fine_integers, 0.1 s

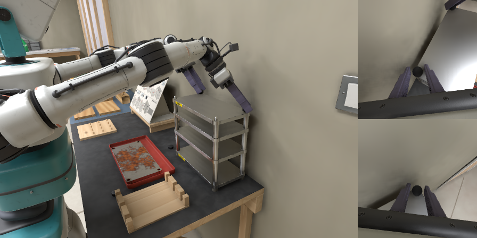R 723 -131 318, 50 -36 -79, -58 -82 1, 39. L 714 169 318, 34 -46 -82, -80 -60 0, 39. Base. Camera 192 -678 582, 39 84 -38, 89 -44 -5
72268,-13078,31767,26635,-8429,9102,3941,71395,16858,31765,24694,-12377,7786,3922,0,0,0

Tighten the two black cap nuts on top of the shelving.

72325,-13079,31766,28000,-5474,9581,3941,71419,16895,31765,26405,-9674,8328,3922,2,-6,-4
